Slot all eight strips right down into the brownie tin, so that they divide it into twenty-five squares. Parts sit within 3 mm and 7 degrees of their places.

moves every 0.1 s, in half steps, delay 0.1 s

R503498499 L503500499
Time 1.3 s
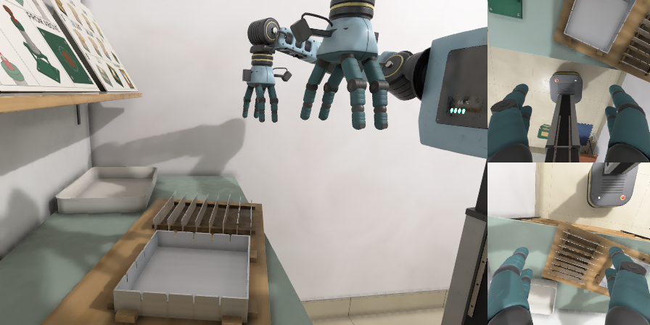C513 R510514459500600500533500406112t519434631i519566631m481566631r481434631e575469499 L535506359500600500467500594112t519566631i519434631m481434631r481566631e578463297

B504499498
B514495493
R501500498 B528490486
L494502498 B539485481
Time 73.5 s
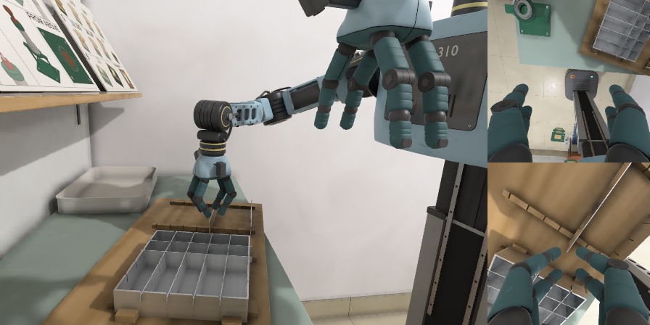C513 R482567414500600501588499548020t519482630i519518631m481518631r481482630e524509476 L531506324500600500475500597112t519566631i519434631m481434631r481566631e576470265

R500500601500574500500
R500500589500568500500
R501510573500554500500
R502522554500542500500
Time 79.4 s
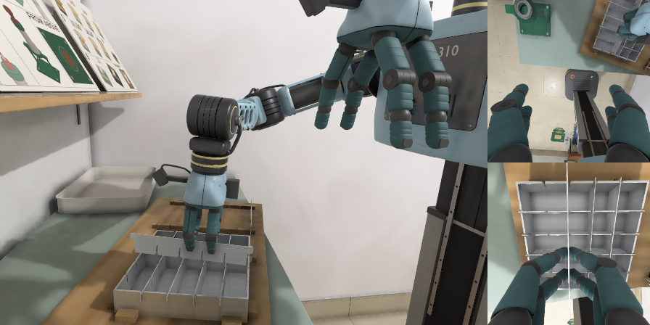C513 R483564364493600500504500600000t519494630i519505631m481505630r481494630e512509436 L531506323500600500475500597112t519566631i519434631m481434631r481566631e576470265

hold
hold
R502500504
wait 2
R502498504
hold
R501498503t500519489i500467475
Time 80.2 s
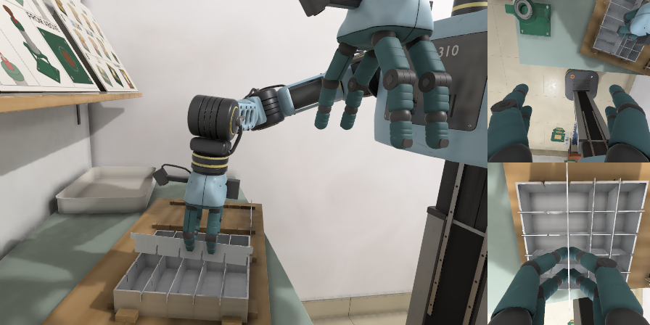C513 R483564364493600500504500600000t519494630i519505631m481505630r481494630e512509436 L531506323500600500475500597112t519566631i519434631m481434631r481566631e576470265

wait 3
R501504503501500498500
R501508503503500499500
R502512504
R502514504
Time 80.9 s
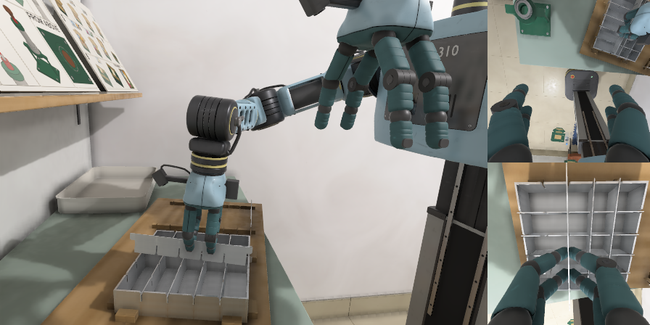C513 R483565364493600501504500600000t519494630i519505631m481505630r481494630e512509436 L531506323500600500475500597112t519566631i519434631m481434631r481566631e576470265

R503514502
R502516501
R502514501
R502514501
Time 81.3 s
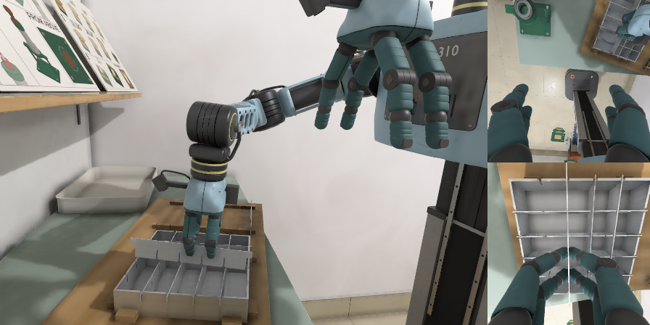C513 R483567364493600501504499600000t519494630i519505631m481505630r481494630e512510436 L531506323500600500475500597112t519566631i519434631m481434631r481566631e576470265

R501514503
R502514501
R503512502
R506510502
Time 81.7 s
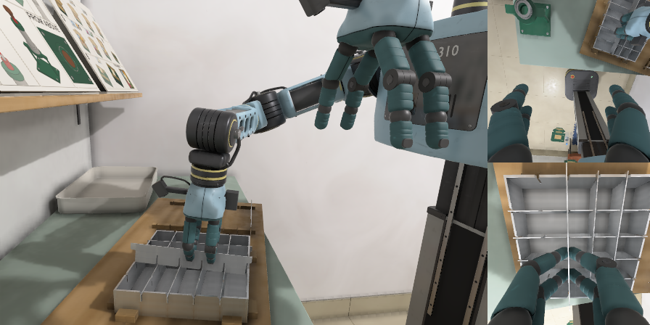C513 R483570364493600502504499600000t519494630i519505631m481505630r481494630e513510435 L531506323500600500475500597112t519566631i519434631m481434631r481566631e576470265

R506508502
R506508502501500498500
R503510502501500496500
R502510501500500493500
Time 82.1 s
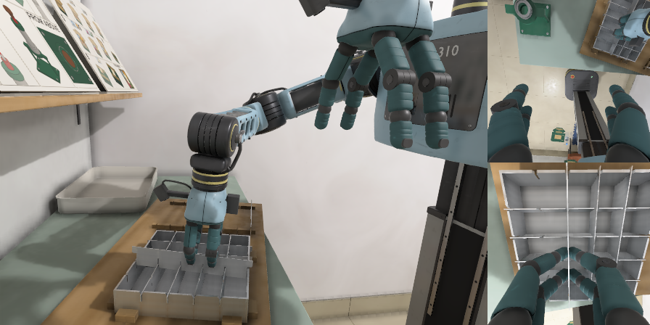C513 R483571364493600502504499600000t519494630i519505631m481505630r481494630e513511435 L531506323500600500475500597112t519566631i519434631m481434631r481566631e576470265

R499512502499500490500
R496512502499500490500
R496512502
R498512503499500494500
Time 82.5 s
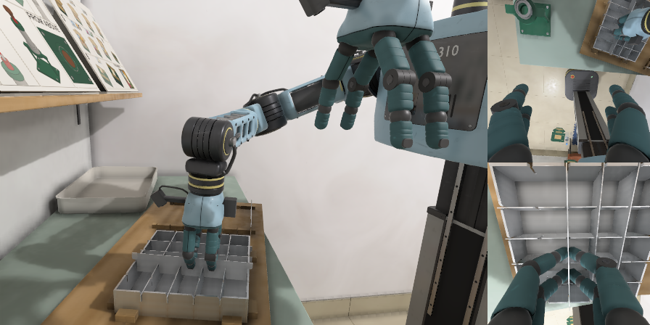C513 R483573364498600502504498600000t519494630i519505631m481505630r481494630e513512434 L531506323500600500475500597112t519566631i519434631m481434631r481566631e576470265

R499512502
R501514503
R502514501
R502512501
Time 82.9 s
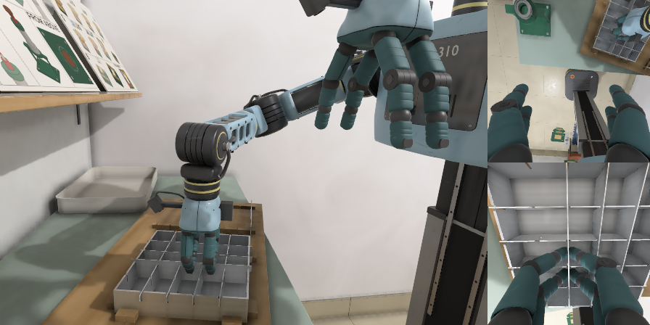C513 R483575364500600501504498600000t519494630i519505631m481505630r481494630e514512433 L531506323500600500475500597112t519566631i519434631m481434631r481566631e576470265

hold
hold
hold
hold
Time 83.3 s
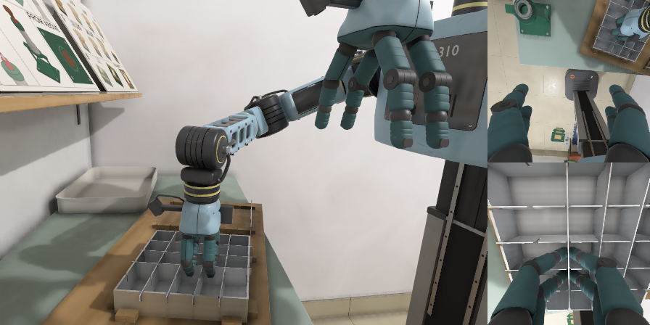C513 R483577364500600501504499600000t519494630i519505631m481505630r481494630e514513433 L531506324500600500475500597112t519566631i519434631m481434631r481566631e576470265

R501500503t500511494i500479487m500481489r500518489
R501498503t500502499i500496498m500497498r500503498
R501492503t500498500i500502500m500502500r500498500
R502482501t500497500i500504500m500504500r500497500
R502464501t500493500i500509500m500508500r500493500
R502448504500502500500t500489500i500512499m500511500r500490500
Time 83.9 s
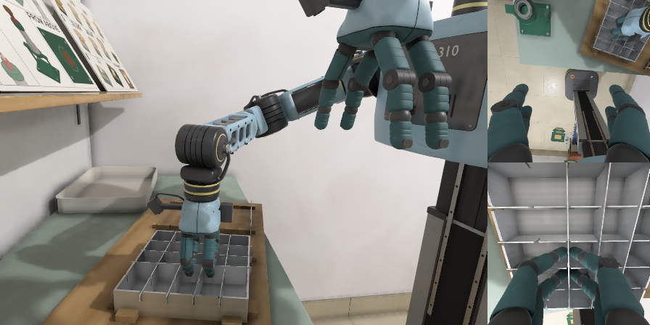C513 R483575364500600501504499600001t519491630i519509631m481509630r481491630e514512433 L531506323500600500475500597112t519566631i519434631m481434631r481566631e576470265

R508448517500510500500t500492501i500508500m500508501
R514458533500520500500r500495501
R521474558500536500500
R529486579500550500500
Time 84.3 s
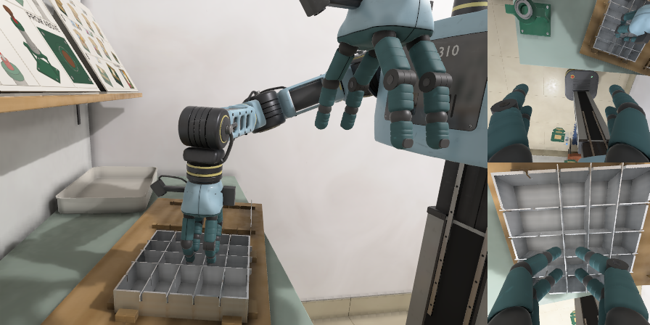C513 R484568367500600501510499599019t519482631i519517631m481517631r481482631e513510436 L531506323500600500475500597112t519566631i519434631m481434631r481566631e576470265

R536494601500564500500
R543498616500572500500
R546500622500578500500
R546500625500580500500
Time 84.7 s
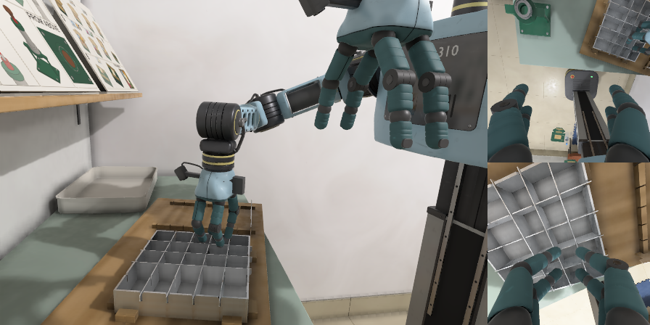C513 R488567379500600501537499593019t519482631i519518631m481518631r481482631e514512451 L531506323500600500475500597112t519566631i519434631m481434631r481566631e576470265

R548500626501580498500
R547500628501580498500
R548500626501580498500
R548500626501582498500
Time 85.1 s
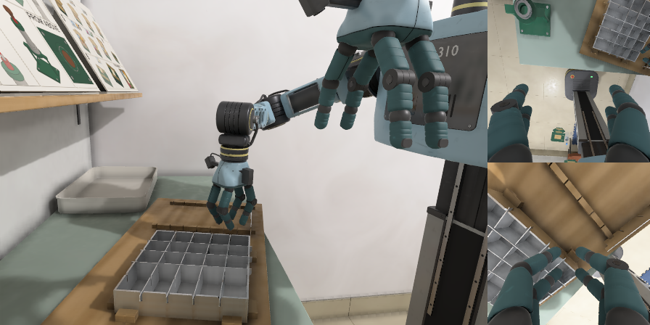C513 R495567398500600500572500570019t519482631i519518631m481518631r481482631e521512470 L531506324500600500475500597112t519566631i519434631m481434631r481566631e576470265

R548500626501582498500
R546500625501580498500
R545500617500574500500
R540502606500568500500
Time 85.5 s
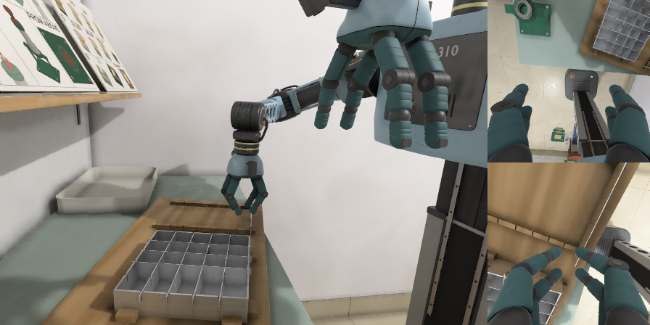C513 R502567419500600500596500529019t519482631i519518631m481518631r481482631e532507487 L531506324500600500475500597112t519566631i519434631m481434631r481566631e576470265

R532512584501554498500
R524522564501542498500
R517526540501526498500
R510524521
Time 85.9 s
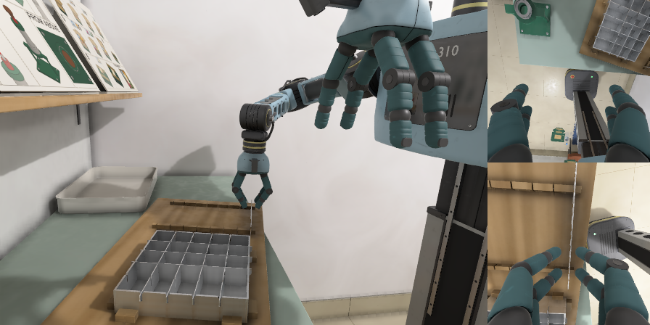C513 R507569432500600500600500500019t519482631i519518631m481518631r481482631e543499498 L531506324500600500475500597112t519566631i519434631m481434631r481566631e576470265

hold
hold
hold
hold
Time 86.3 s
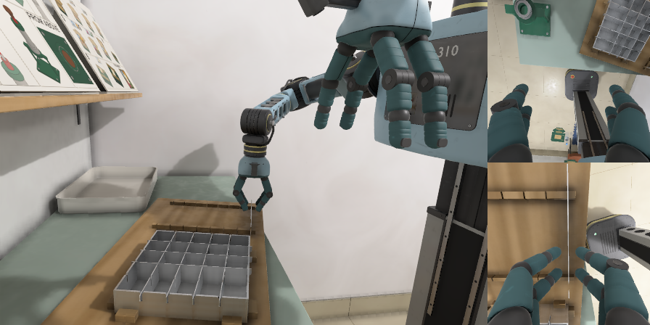C513 R508572434500600500600500496019t519482631i519518631m481518631r481482631e544498499 L531506324500600500475500597112t519566631i519434631m481434631r481566631e576470265

hold
hold
R501500498
hold
hold
R501498498
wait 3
R503514499t500505500i500496500m500495500r500506500
R503528499
